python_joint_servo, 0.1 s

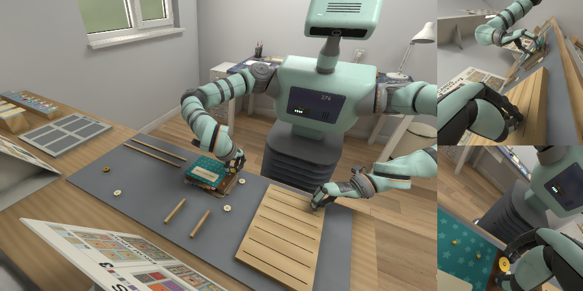R joints 83 52 -57 87 -115 138 23, 477 -164 873, 0 1 -100, -96 29 0, 24, tips 11 22 104, 20 58 105, 5 59 104. L joints -66 143 61 121 140 14 -51, 481 97 857, 24 -34 -91, -51 76 -41, 0, tips 11 -38 100, 21 -40 104, 3 -40 104. Torso joints 149. Base. Camera 957 35 1345, -72 -38 -58, -48 88 2
right.servo_j([1.445, 0.903, -0.992, 1.520, -2.006, 2.404, 0.403])
right.gripper.move(0.024)
right.move_thumb(0.011, 0.022, 0.104)
right.move_index(0.020, 0.058, 0.105)
right.move_middle(0.005, 0.059, 0.104)
left.servo_j([-1.147, 2.494, 1.057, 2.110, 2.451, 0.251, -0.890])
left.gripper.move(0.000)
left.move_thumb(0.011, -0.038, 0.100)
left.move_index(0.021, -0.040, 0.104)
left.move_middle(0.003, -0.040, 0.104)
torso.move(0.149)
base.move(0.000, 0.000, 0.000)

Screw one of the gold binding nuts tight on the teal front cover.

right.servo_j([1.442, 0.901, -0.992, 1.515, -2.005, 2.404, 0.405])
right.gripper.move(0.033)
right.move_thumb(0.014, 0.015, 0.105)
right.move_index(0.019, 0.063, 0.106)
right.move_middle(0.005, 0.059, 0.105)
left.servo_j([-1.155, 2.500, 1.061, 2.104, 2.449, 0.248, -0.887])
left.move_thumb(0.008, -0.035, 0.102)
left.move_middle(0.003, -0.041, 0.105)
